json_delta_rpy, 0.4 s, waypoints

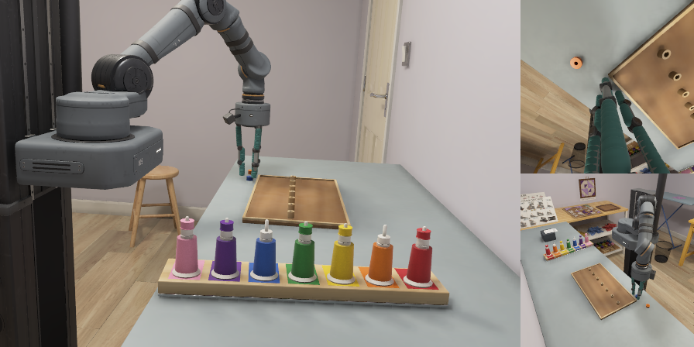R 335 468 27, 0 0 -100, 100 0 0, 33. Base. Camera 431 -923 335, -5 97 -22, 100 6 5

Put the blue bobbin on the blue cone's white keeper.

{"arm": {"position": {"x": -0.1, "y": -0.6, "z": -11.3}, "rotation": {"roll": 0.2, "pitch": 0.0, "yaw": -0.1}}, "base": {"forward": 0.0, "left": 0.6, "turn_left": 0.0}}
